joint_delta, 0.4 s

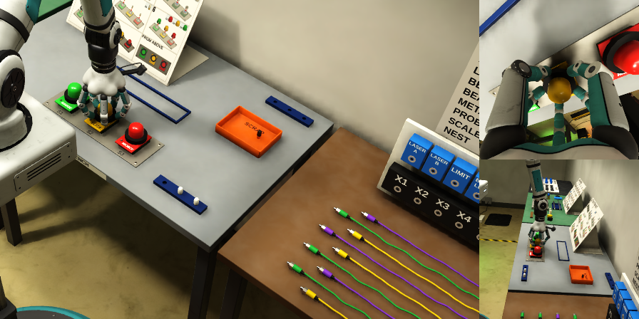R joints -23 54 110 0 16 -167, 482 178 42, 0 0 -100, -98 -18 0, 53, tips 0 -34 146, 33 -11 147, 20 28 147, -20 28 146, -33 -11 147. Torso joints 881. Base. Camera -356 -773 1214, 59 36 -72, 63 -77 13

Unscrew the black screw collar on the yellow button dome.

R500500501500500527502t500499500i501500500m500501500r500501500l499500500 B500500500
